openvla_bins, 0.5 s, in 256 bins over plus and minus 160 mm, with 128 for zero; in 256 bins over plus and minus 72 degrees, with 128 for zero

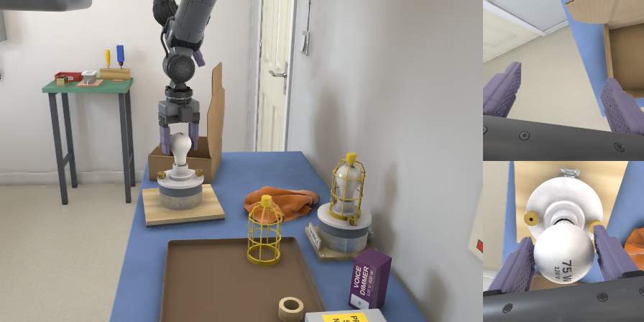R -162 -37 1155, -4 94 35, 83 -17 53, 68. L -167 -321 1538, 39 81 44, -40 58 -71, 94. Base. Camera 549, 3 -94 -35

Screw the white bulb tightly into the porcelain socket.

128 128 128 130 73 107 154 128 128 128 128 128 128 255 128 128 128
